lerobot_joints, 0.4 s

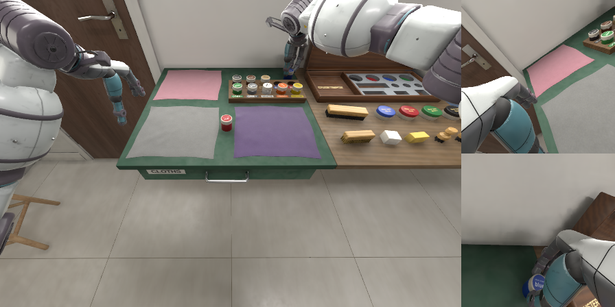R joints 129 28 -98 60 -120 74 -105, 1037 -254 848, -1 0 -100, 80 -61 -1, 29, tips 21 27 154, 30 76 155, 6 77 154. L joints 71 47 -12 123 46 -102 32, 698 321 896, 0 0 -100, -100 0 0, 119, tips 21 13 152, 30 -130 154, 6 -130 154. Torso joints 279. Base. Camera 253 1 1221, 62 1 -79, 2 -100 0
{"right_j1.pos": 129.1, "right_j2.pos": 27.5, "right_j3.pos": -98.3, "right_j4.pos": 59.6, "right_j5.pos": -119.8, "right_j6.pos": 73.9, "right_j7.pos": -104.6, "right_grip.pos": 24, "right_thumb_x.pos": 21.1, "right_thumb_y.pos": 26.8, "right_thumb_z.pos": 153.6, "right_index_x.pos": 30.1, "right_index_y.pos": 75.8, "right_index_z.pos": 155.1, "right_middle_x.pos": 5.6, "right_middle_y.pos": 77.0, "right_middle_z.pos": 154.4, "left_j1.pos": 71.0, "left_j2.pos": 46.6, "left_j3.pos": -12.4, "left_j4.pos": 123.3, "left_j5.pos": 45.8, "left_j6.pos": -102.4, "left_j7.pos": 32.3, "left_grip.pos": 100, "left_thumb_x.pos": 21.3, "left_thumb_y.pos": 13.5, "left_thumb_z.pos": 151.9, "left_index_x.pos": 30.0, "left_index_y.pos": -129.6, "left_index_z.pos": 153.6, "left_middle_x.pos": 5.8, "left_middle_y.pos": -130.1, "left_middle_z.pos": 154.5, "t1.pos": 279.0, "forward.pos": 0.0, "left.pos": 0.0, "turn_left.pos": 0.0}

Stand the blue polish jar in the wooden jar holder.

{"right_j1.pos": 129.5, "right_j2.pos": 27.5, "right_j3.pos": -98.1, "right_j4.pos": 59.6, "right_j5.pos": -119.6, "right_j6.pos": 74.3, "right_j7.pos": -104.8, "right_grip.pos": 12, "right_thumb_x.pos": 22.1, "right_thumb_y.pos": 40.9, "right_thumb_z.pos": 150.5, "right_index_x.pos": 29.2, "right_index_y.pos": 66.1, "right_index_z.pos": 152.0, "right_middle_x.pos": 5.8, "right_middle_y.pos": 73.0, "right_middle_z.pos": 153.0, "left_j1.pos": 71.0, "left_j2.pos": 46.6, "left_j3.pos": -12.4, "left_j4.pos": 123.3, "left_j5.pos": 45.9, "left_j6.pos": -102.4, "left_j7.pos": 32.3, "left_grip.pos": 100, "left_thumb_x.pos": 21.3, "left_thumb_y.pos": 13.5, "left_thumb_z.pos": 151.9, "left_index_x.pos": 30.0, "left_index_y.pos": -129.6, "left_index_z.pos": 153.6, "left_middle_x.pos": 5.8, "left_middle_y.pos": -130.1, "left_middle_z.pos": 154.5, "t1.pos": 279.0, "forward.pos": 0.0, "left.pos": 0.0, "turn_left.pos": 0.0}
